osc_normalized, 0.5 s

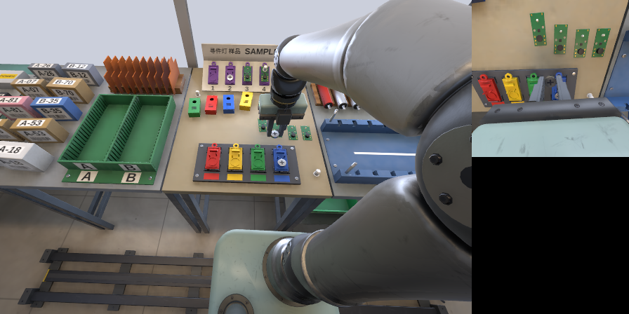R 376 57 77, 0 0 -100, 7 -100 0, 23. Camera 2 153 513, 54 3 -84, 5 -100 0

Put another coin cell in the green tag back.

[-0.405, 0.239, -0.103, 0.002, 0.002, -0.070, 0.65]
